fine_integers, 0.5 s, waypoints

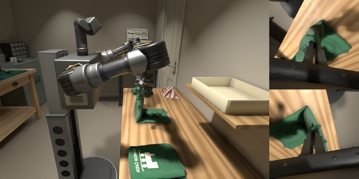R 406 -21 200, -16 22 -96, -97 17 20, 7. L 407 136 200, -10 -20 -97, 89 42 -18, 7. Base. Camera 308 -908 566, 6 94 -34, 100 -5 2
40612,-2104,19957,-19623,23913,4254,732,40695,13586,19960,16476,26270,-3536,694,0,0,0

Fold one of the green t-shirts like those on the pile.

40133,-2118,20127,-19590,24007,4374,728,40201,13586,20079,16333,26439,-3610,414,0,0,-2
